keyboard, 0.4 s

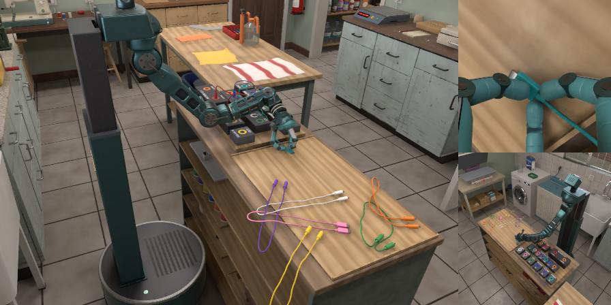R 255 825 1296, 22 89 -40, -44 45 78, 14, tips 0 -15 137, 13 8 137, -13 8 136. Base. Camera 1717, 1 54 84, 100 -1 0

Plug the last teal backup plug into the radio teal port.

> x14 thumb 0 5 -4 index -7 -4 -6 middle 8 -4 -6
